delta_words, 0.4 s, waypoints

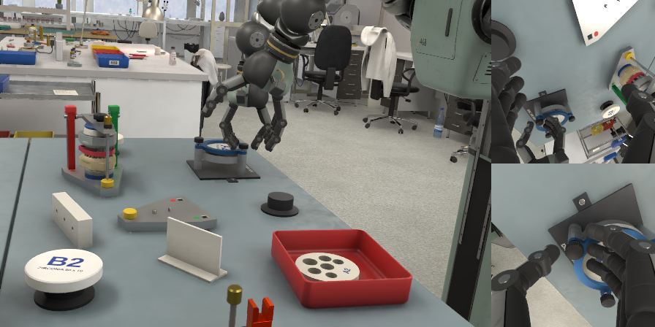R 21 295 1224, 0 100 0, -99 0 12, 30, tips 0 -25 145, 23 22 146, 0 23 146, -23 22 146. L 6 206 994, -39 91 17, -92 -37 -14, 112, tips 0 66 145, 23 -64 147, 0 -64 147, -23 -64 146. Base. Camera 1241, 2 27 96, 100 -8 0

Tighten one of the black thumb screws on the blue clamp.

R left 1 down 2 away 1 cw 7 close 11t500506500i500494500m500494500r500494500 L right 0 tipaway 0 open 1t500500500i500500500m500499500r500500501 B500500500
